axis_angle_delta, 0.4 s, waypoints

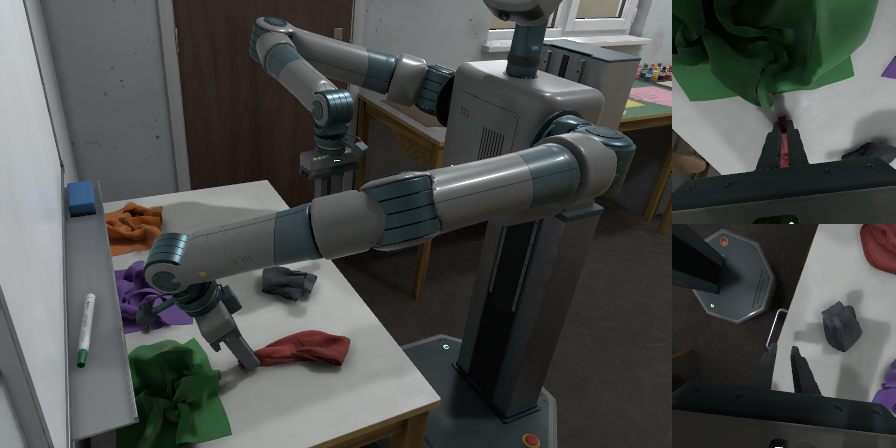R 418 -128 892, 0 1 -100, 98 19 0, 26. L 687 139 796, -42 -1 -91, 3 -100 0, 10. Base. Camera 867 813 1469, -39 -78 -49, -91 42 5

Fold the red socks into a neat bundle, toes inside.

right position: 0.0 0.0 0.0; rotation: -0.99 0.12 0.00 0.1
left position: 0.0 0.0 -0.2; rotation: 0.97 0.21 -0.09 0.1; gripper: 0.5
base: 0.0 0.0 0.0
